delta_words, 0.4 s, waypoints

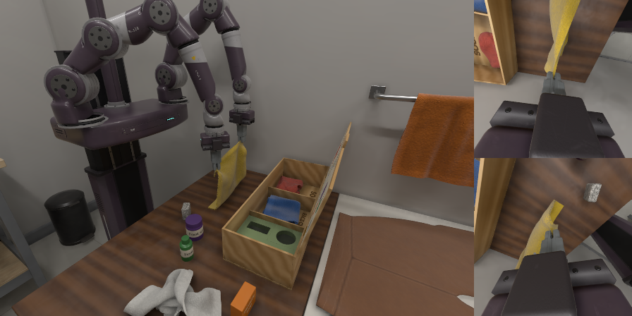R -78 360 737, 0 100 1, -96 0 -27, 4. L 19 317 905, 1 100 0, -87 0 50, 3. Base. Camera 532, 0 41 91, 100 1 0

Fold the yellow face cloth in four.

R right 25 down 27 near 14 tipaway 0 close 2 L right 26 down 28 near 15 tipaway 0 close 3 B500500500
